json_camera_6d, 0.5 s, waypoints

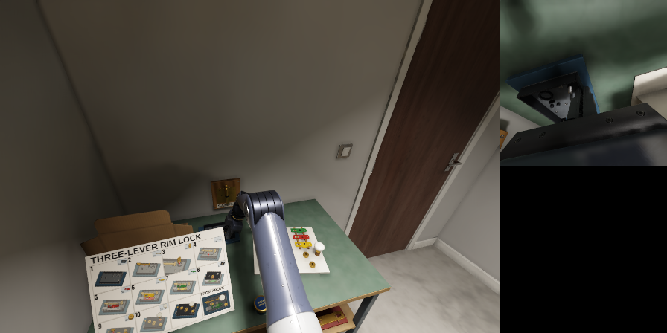R -108 341 917, -38 85 36, 25 46 -85, 3. Base. Camera 776, 0 -88 -47
{"arm": {"position": [-0.108, 0.341, 0.917], "rotation": [0.891, 0.235, 0.388, 0.247, 0.465, -0.850], "gripper": 0.003}, "base": [0.000, 0.000, 0.000]}

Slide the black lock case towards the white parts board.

{"arm": {"position": [-0.069, 0.350, 0.894], "rotation": [0.894, 0.222, 0.389, 0.260, 0.450, -0.854], "gripper": 0.000}, "base": [0.000, 0.000, 0.000]}
